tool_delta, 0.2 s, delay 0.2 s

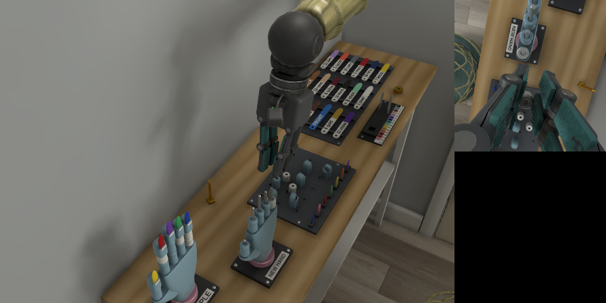R 69 595 629, -12 98 -18, -81 1 59, 16. Camera 791, -2 67 74, 100 3 0

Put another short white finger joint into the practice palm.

R556482496501500493484
